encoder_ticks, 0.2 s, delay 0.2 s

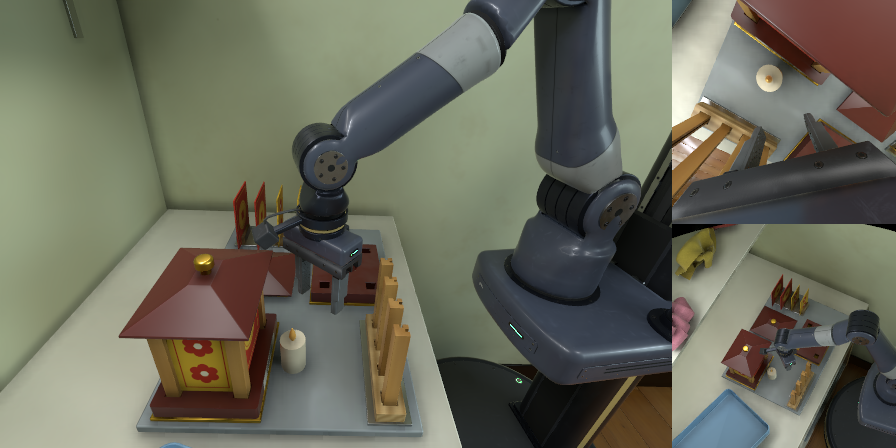R joints -6 37 88 0 55 -36, 514 49 115, 1 -1 -100, 67 -74 1, 58. Torso joints 469. Base. Camera 563 449 477, -15 -85 -50, -99 15 4
1977,2468,3045,2043,2675,1639,58,469,0,0,2048

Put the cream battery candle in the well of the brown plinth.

1942,2476,3028,2028,2628,1979,58,469,0,0,2048
